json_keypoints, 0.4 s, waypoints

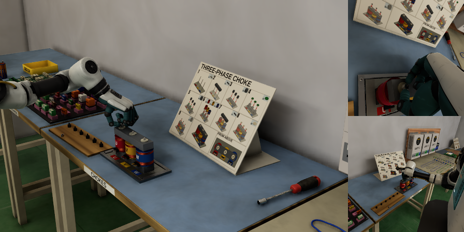R 409 -568 102, -1 -1 -100, 56 -83 0, 4, tips 17 33 106, 18 61 108, 6 44 73, -10 40 65, -21 39 59. Base. Camera -654 -1461 663, 78 51 -35, 54 -84 -1
{"arm": {"points": [409.8, -567.5, 222.2, 402.0, -558.3, 102.2, 415.4, -578.1, 102.2], "thumb": [17.3, 33.3, 105.9], "index": [18.0, 60.8, 107.7], "middle": [6.3, 43.7, 73.2], "ring": [-9.8, 40.2, 65.2], "little": [-21.4, 39.3, 58.8]}, "base": [0.0, 0.0, 0.000]}

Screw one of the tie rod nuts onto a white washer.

{"arm": {"points": [411.3, -568.9, 222.2, 399.9, -565.5, 102.2, 422.7, -572.0, 102.2], "thumb": [17.2, 33.8, 106.5], "index": [17.9, 60.3, 107.5], "middle": [6.3, 43.7, 74.2], "ring": [-9.8, 40.2, 65.5], "little": [-21.7, 39.3, 58.4]}, "base": [0.1, 0.1, 0.000]}
